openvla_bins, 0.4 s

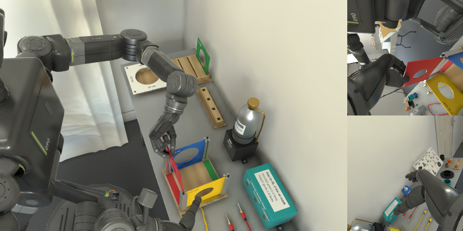R 93 224 654, 64 -20 74, 69 58 -44, 96, tips 15 -12 123, 21 106 124, 4 106 125, -13 107 122, -28 104 102. L -14 117 961, 32 91 27, 94 -34 4, 0, tips 14 -39 124, 23 -54 125, 5 -52 125, -10 -43 56, -21 -40 52. Base. Camera 1130, 0 -59 -80

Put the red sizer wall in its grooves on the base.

128 128 128 128 128 128 255 128 128 128 128 128 128 128 128 128 128 128 128 128 128 128 135 126 131 122 116 138 0 128 128 128 128 128 128 128 128 128 128 128 128 128 128 128 128 128 128
